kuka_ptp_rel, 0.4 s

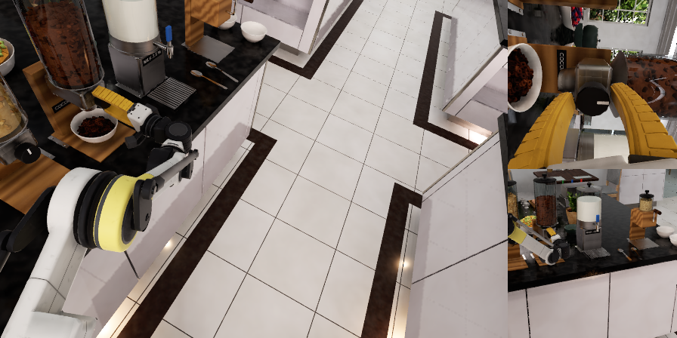R joints -65 80 133 90 70 165, 151 838 1067, -71 71 0, -18 -18 97, 56. Torso joints 242. Camera 260 107 1681, 32 53 -79, 93 -31 17

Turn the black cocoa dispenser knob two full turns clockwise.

PTP_REL {A1 3.10, A2 -1.71, A3 2.62, A4 0.01, A5 3.11, A6 0.00}
GRIP(56.2)
